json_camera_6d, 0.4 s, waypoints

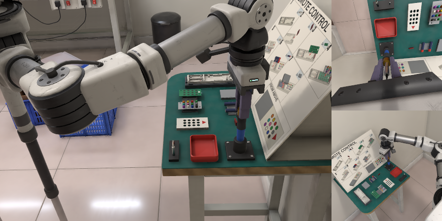R 168 -3 754, 7 81 58, -9 -57 82, 19. Base. Camera 570, -7 -81 -58
{"arm": {"position": [0.168, -0.003, 0.754], "rotation": [-0.993, 0.110, -0.039, -0.095, -0.571, 0.815], "gripper": 0.019}, "base": [0.000, 0.000, 0.000]}

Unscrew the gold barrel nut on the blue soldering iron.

{"arm": {"position": [0.168, -0.003, 0.755], "rotation": [-0.993, 0.109, -0.038, -0.095, -0.572, 0.815], "gripper": 0.034}, "base": [0.000, 0.000, 0.000]}
